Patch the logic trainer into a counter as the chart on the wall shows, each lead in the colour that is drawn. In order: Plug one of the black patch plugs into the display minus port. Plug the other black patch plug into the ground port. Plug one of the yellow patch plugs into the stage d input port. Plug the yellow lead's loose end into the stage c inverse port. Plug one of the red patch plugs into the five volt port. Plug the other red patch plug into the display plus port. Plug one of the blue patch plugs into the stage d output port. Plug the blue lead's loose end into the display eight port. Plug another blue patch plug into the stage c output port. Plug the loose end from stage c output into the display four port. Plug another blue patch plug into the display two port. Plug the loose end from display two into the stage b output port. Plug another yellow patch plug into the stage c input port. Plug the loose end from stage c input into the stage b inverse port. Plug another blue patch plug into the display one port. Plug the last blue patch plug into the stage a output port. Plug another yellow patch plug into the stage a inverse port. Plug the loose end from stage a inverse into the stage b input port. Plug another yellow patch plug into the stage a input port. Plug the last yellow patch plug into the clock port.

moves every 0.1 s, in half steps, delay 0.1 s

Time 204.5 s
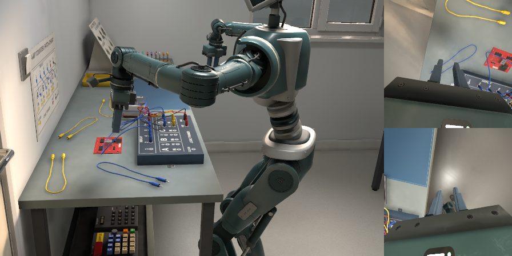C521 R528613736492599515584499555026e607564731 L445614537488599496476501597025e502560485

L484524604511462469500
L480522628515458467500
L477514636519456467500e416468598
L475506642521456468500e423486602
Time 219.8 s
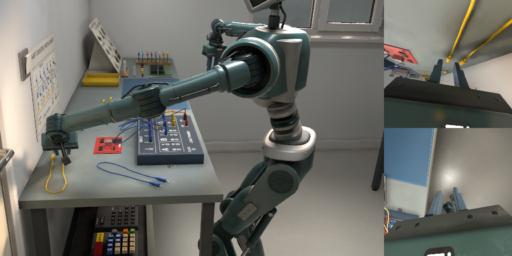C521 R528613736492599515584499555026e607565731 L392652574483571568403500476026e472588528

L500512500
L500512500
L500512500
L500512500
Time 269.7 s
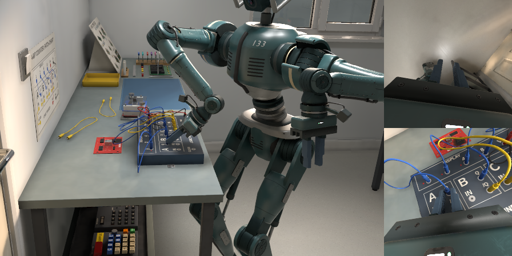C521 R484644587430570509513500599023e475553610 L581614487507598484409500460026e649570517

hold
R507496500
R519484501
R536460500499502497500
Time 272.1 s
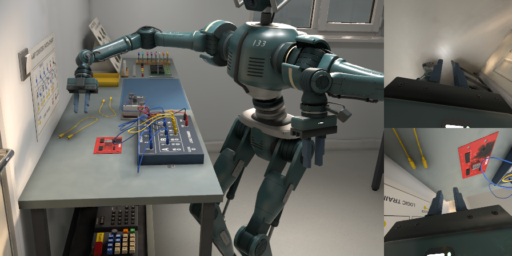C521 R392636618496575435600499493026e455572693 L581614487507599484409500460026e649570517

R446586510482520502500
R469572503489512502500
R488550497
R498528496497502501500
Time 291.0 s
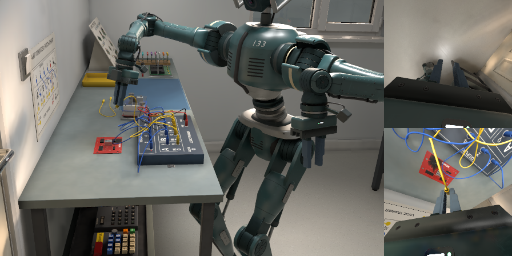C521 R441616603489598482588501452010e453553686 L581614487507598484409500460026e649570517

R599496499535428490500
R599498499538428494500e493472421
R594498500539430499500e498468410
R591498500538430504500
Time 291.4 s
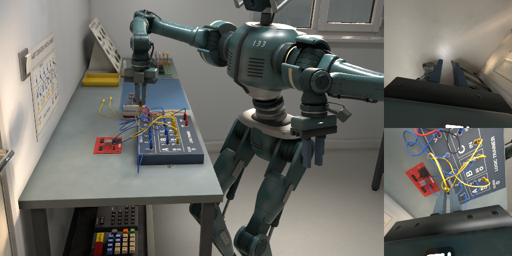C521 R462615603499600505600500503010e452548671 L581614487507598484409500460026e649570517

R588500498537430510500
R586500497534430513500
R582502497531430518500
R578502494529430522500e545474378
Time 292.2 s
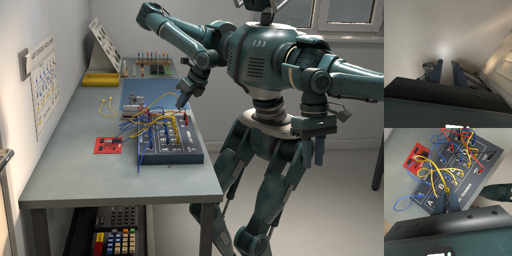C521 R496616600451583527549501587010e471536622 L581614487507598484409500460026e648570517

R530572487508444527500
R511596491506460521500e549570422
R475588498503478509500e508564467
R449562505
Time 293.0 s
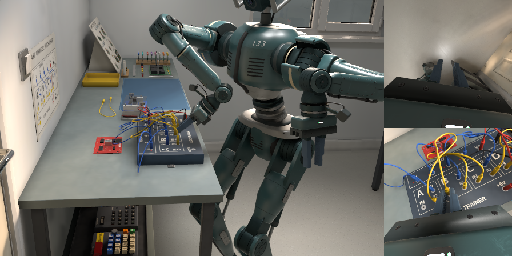C521 R492637599430571509513501599010e477547610 L581614487507598484409500460026e649570517

R499498502
hold
hold
hold
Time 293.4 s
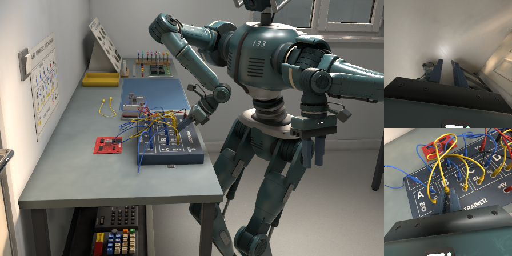C521 R491637599430571509513501599010e477547610 L581614487507598484409500460026e649570517

hold
R502508501
R505514503
R503516502
R503516499
R501514498
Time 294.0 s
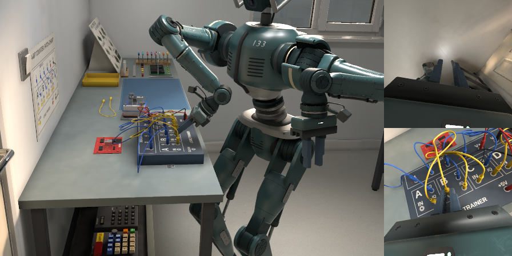C521 R492640600430571509513501599010e477550609 L581614487507598484409500460026e649570517

R500512500
hold
R500506500
hold
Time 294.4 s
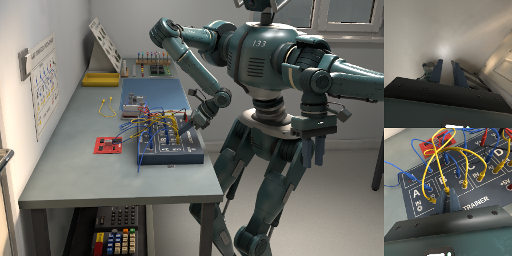C521 R492642600430570509514500599010e478551608 L581614487507598484409500460026e649570517

hold
hold
R501504498
R501508498
R501512498
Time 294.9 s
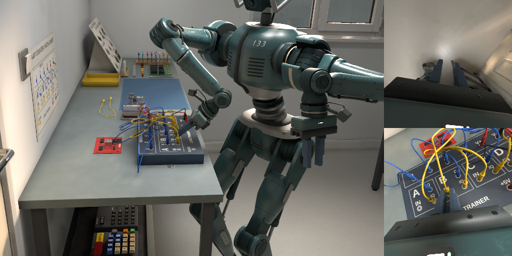C521 R492642600429570509514500599010e478551608 L581614487507598484409500460026e649570517

R501514498
R501516498
R501518498
R503520499
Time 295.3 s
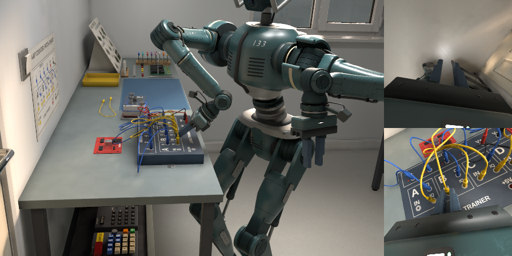C521 R492643600428569510514500599010e479553607 L581614487507598484409500460026e649570517

R503524499
R503528499
R504528498
R500500500499500497500
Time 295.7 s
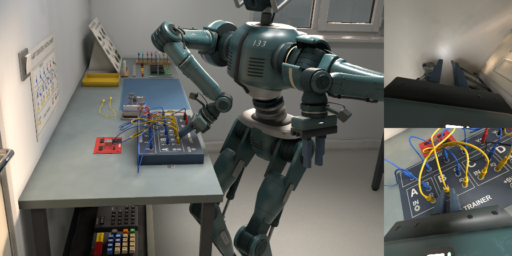C521 R492645600427568510514501599011e480554606 L582614487507598484409500460026e649570517

R500498500499500494500
hold
hold
hold
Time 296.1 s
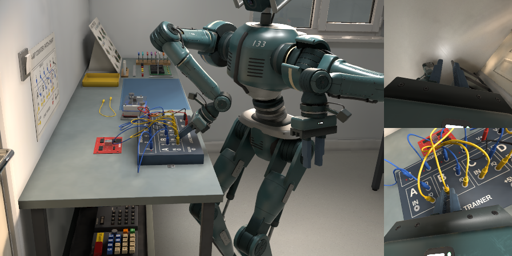C521 R492645600429570509514501599010e478554607 L581614487507598484409500460026e649571517

hold
R500500500500500500500
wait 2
L500502500
R500500500500500500516
hold
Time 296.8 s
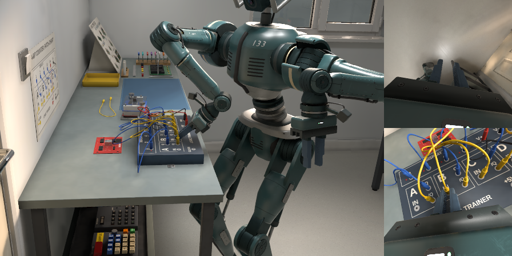C521 R492645600429570509514501599020e478554607 L581614487507598484409500460026e649570517

hold
hold
R503498499
R516486498501498498500
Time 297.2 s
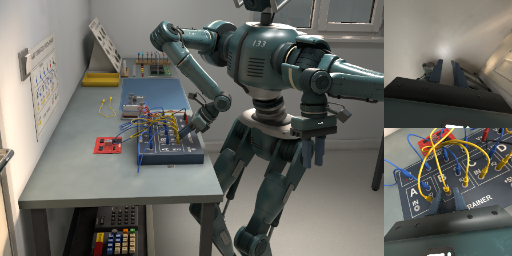C521 R492645600429570509514501599026e478553607 L581614487507598484409500460026e649570517

R530470498502500497500
R544446498500508493500
R549428499497518486500
R521430504493536471500
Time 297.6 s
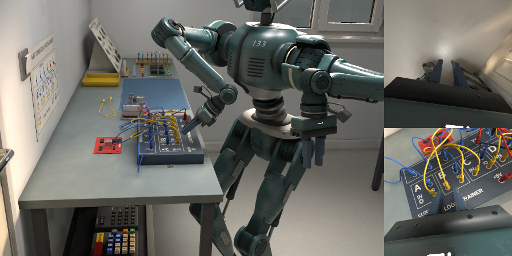C521 R500634599434574513519500598026e479548608 L581615487507599484409500460026e649570517

R484444509487552458500
R457458510480562453500
R448464513477564456500
R437470518474564463500
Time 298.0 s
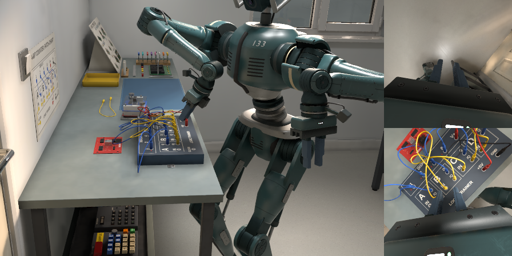C521 R494624601467592523557500582026e460543634 L581614487507599484408500460026e649570517

R425474527471566468500
R412480535470566473500
R402484538468568479500
R394488545468570483500
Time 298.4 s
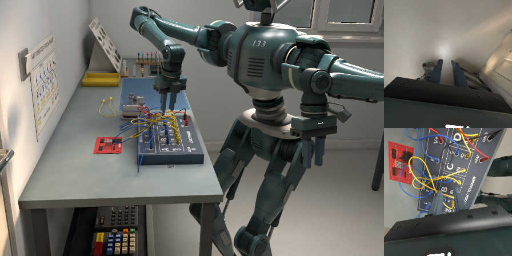C521 R473619609497600508591499541026e452548670 L581614487507599484408500460026e649570517

R386490549467570488500e521536656
R378492553468570493500e535534643
R379494556469570499500
R378496561470570502500
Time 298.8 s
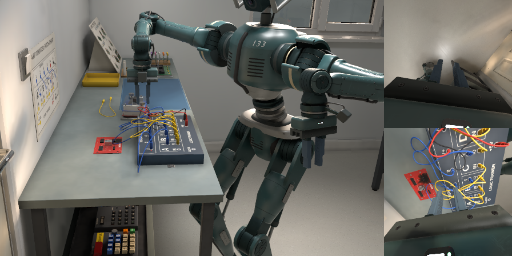C521 R451618619501599487600499497026e458555700 L581615487507599484409500460026e649571517

R381498567472570506500
R387498576475572509500
R393496582477574513500
R399498591478576514500
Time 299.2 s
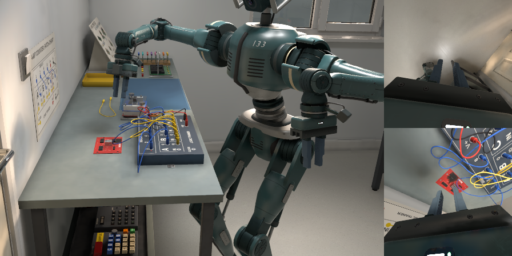C521 R427617635484595472585499448026e469564718 L581614487507599484409500460026e649571517

R408500599483576515500
R418500609487576516500
R429500614491576518500
R441500622493578517500e551526536
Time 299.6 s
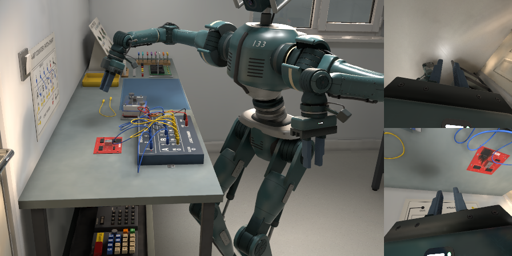C521 R410617657459588478546499411026e480570728 L581614487507599484409500460026e649571517

R450502630496578517500e545528530
R458504633499578516500
R465508635502578516500
R469512633504580515500
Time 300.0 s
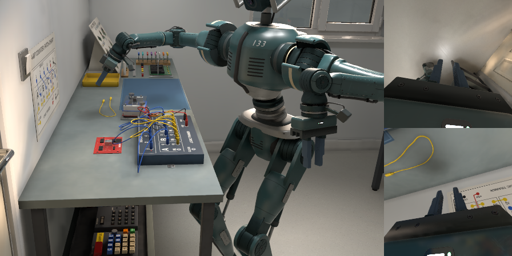C521 R401618685443582505491500400026e488574733 L581614487507598484409500460026e649570517

R473514628506578513500
R476522619507578512500e483498489
R478530613508580510500e469492482
R482540599510580507500
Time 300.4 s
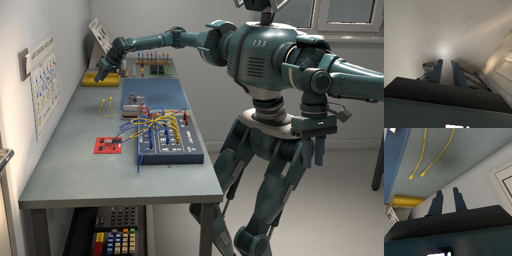C521 R396622710448576539440500420026e486573731 L581614487507598484409500460026e649570517

R487552588509580504500
R490566573508580503500
R492580562508576503500
R496588543506562502500e424502416 Le499500502
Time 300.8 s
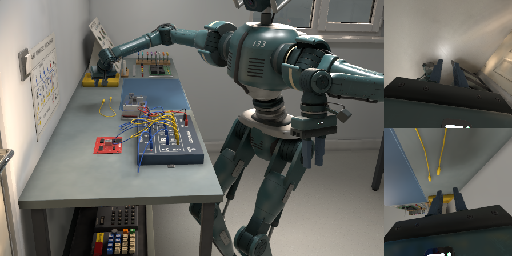C521 R394636727477572565406501465026e470568719 L581614487507598484409500460026e649571517

R498584528503544502500
R501568513500526500500
R499540504
R500518500500502500500
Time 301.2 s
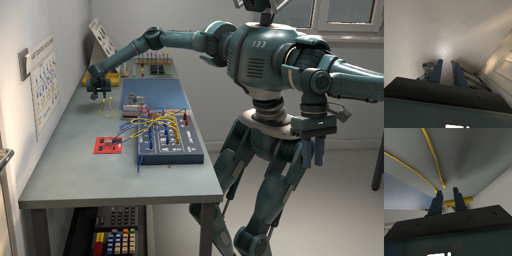C521 R394649731491571570401501486026e461572707 L581614487507598484409500460026e649571517

R500506500
hold
hold
R500500500
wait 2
R501500503
R502502508500502500500
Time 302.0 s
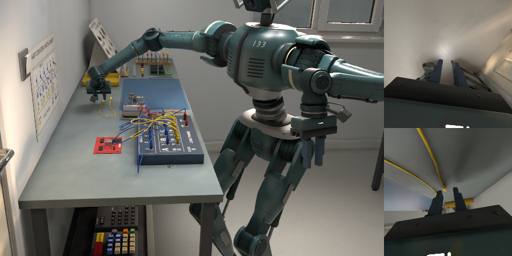C521 R394650731491571570401501486026e461572707 L581614487507598484409500460026e649571517

R502502511499504502500
R502502511499504502500
R502502511500504500500
R502504511500504500500
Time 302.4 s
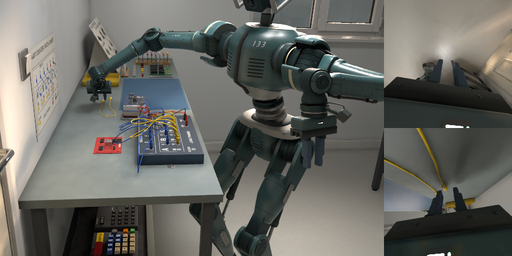C521 R394651734493571570401500489026e461572707 L581614487507598484409500460026e649571517

R501504510
R501504513500504500500
R502506508
R499508502
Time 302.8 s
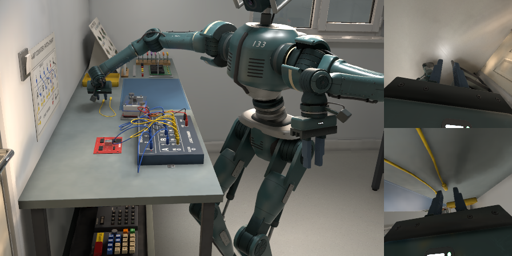C521 R394651736494571570400501491026e461573706 L581614487507598484409500460026e649571517

R500510500
R500512500
R500514500
R500512500
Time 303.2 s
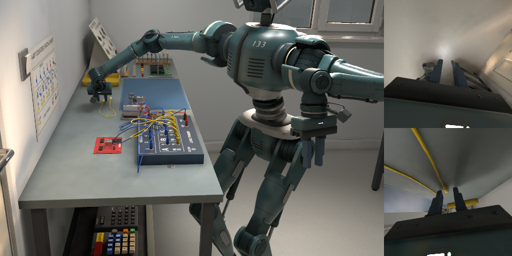C521 R394654736494571570400501491026e460574705 L581614487507598484409500460026e649571517

R500512500
R500512500
R500500500
hold
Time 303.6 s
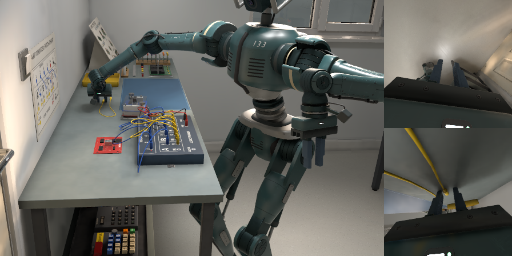C521 R394655736494570571400500491026e460575704 L582615486507599484409500460026e649571517

hold
hold
hold
hold
R500500500499500502474
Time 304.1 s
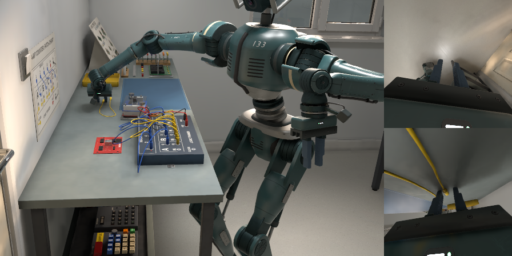C521 R394655736494571570400500491026e460575705 L581614487507598484409500460026e649571517

hold
hold
hold
hold
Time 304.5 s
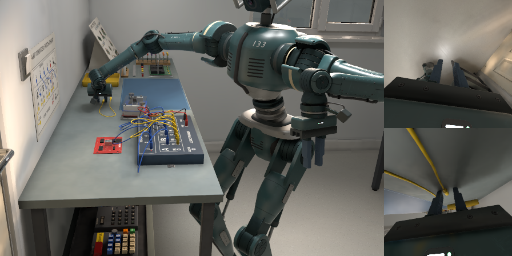C521 R394655736494571570400500491018e460574705 L581614487507598484409500460026e649571517

hold
hold
hold
R500490500
R500472500
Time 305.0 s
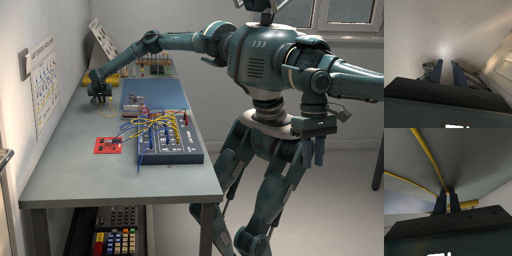C521 R394655736494571570400500491010e461574706 L581614487507598484409500460026e649571517

R499446487500496500500
R499420466496490499500
R497410433491480499500
R495414406488472497500
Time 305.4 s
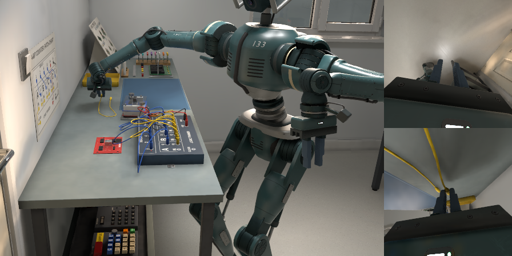C521 R394642731490573568401499486010e465569713 L581614487507598484409500460026e649571517

R493426385486466496500
R489436375486462496500
R485444370489456495500
R480454367489448495500
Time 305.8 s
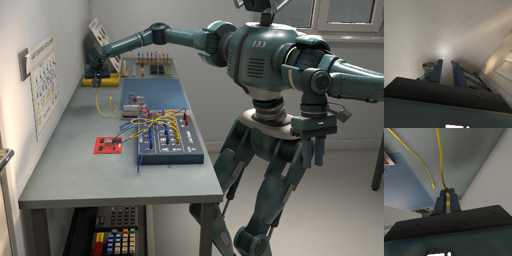C521 R392627707476579556407499462010e466566714 L581614487507598484409500460026e649571517

R476464362492442494500
R473474360493436496500e479480467
R470482357495430497500
R469488355497426498500
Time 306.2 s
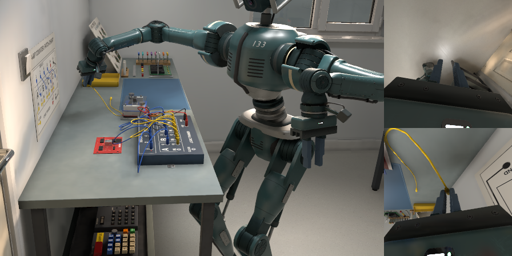C521 R387620678459583538432500427010e462562708 L581614487507598484409500460026e649571517

R475496356498426496500
R482496354498422496500
R494498354498420496500
R507498356498422496500e483488457
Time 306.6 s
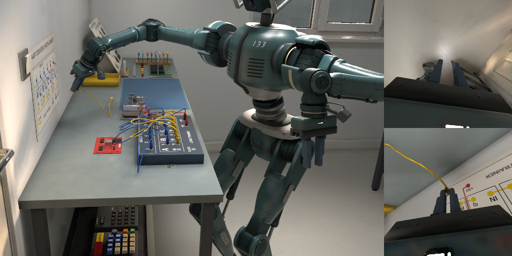C521 R382619644448585507488500401010e457561698 L581614487507598484409500460026e649571517

R517498358499422497500
R526496356499420497500
R534498359501420496500
R541500362503420495500
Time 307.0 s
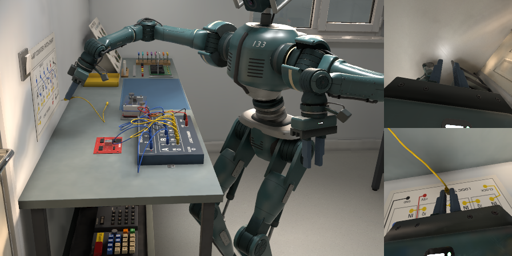C521 R386618617453586482537500407010e453560687 L581614487507598484409500460026e649571517

R547500363502420497500
R554500365502420497500
R557498370505420496500e490506410
R564498372508420496500e496506394
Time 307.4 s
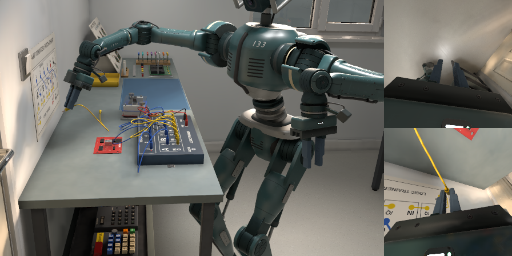C521 R396619589472588462581500441010e450562671 L581614487507598484409500460026e649571517

R570498376512422496500e505506381
R577500383518422498500
R582498394524424499500
R590496401529426503500
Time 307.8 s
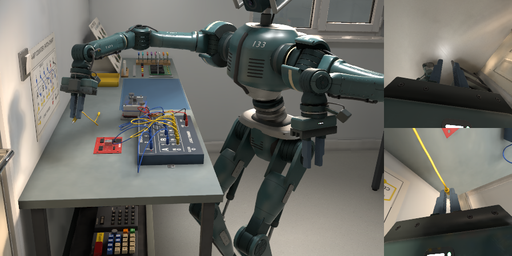C521 R413619561499594466600500500010e453563643 L581614487507598484409500460026e649571517

R597496416536430507500
R605496433543436514500
R609494455548442522500
R611490470549446528500
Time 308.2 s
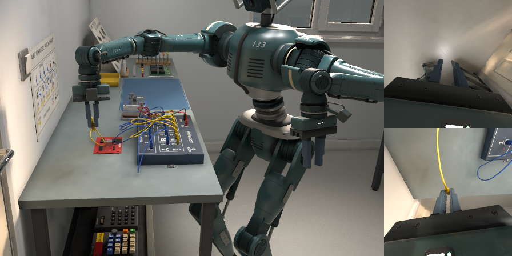C521 R431618548503600492591501541010e469561615 L581614487507598484409500460026e648571517

R608490490547444531500
R604490502540442534500
R593492516531440533500
R586492526525438531500
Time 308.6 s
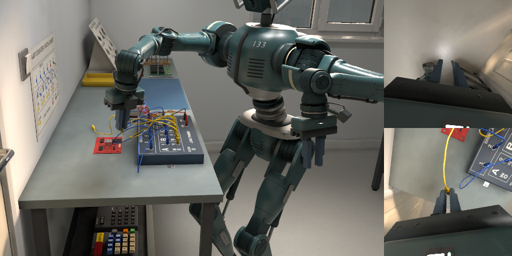C521 R453616545477595519567502574010e475554610 L581615487507598484409500460026e648571517

R579494536518438527500
R576494545512434525500
R576496553509430525500
R580500560507428526500e496442531
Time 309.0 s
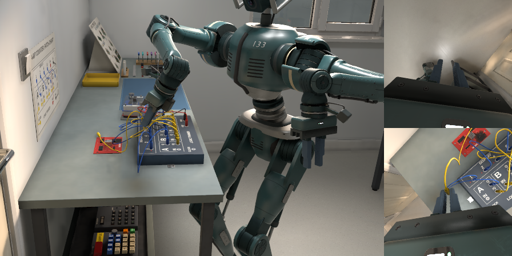C521 R470614553450586512525501597010e473544615 L581615487507599484409500460026e648571517

R583506567503430524500
R587516579500436522500
R583532584498446521500
R570558583498462518500
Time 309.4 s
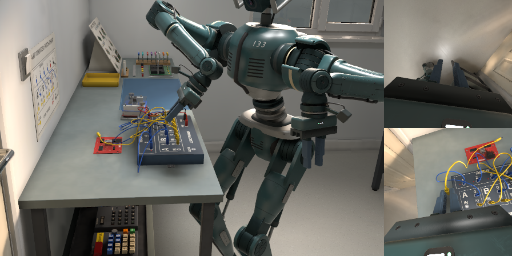C521 R488616567436575484476501597010e475536618 L581614487507599484409500460026e649571517

R551580568497478512500
R525590538498490506500
R499582512
R486556496
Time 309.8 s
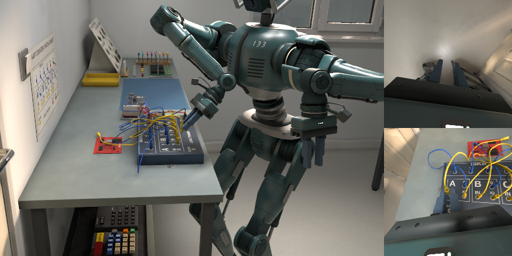C521 R497632579434570473462500593010e479545610 L581614487507598484409500460026e649571517

R483528493
R489508495
R496502499
hold
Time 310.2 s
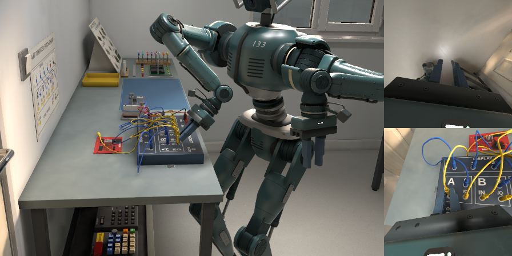C521 R494637578434570473462500593010e478547610 L581614487507598484409500460026e649571517

hold
hold
hold
hold
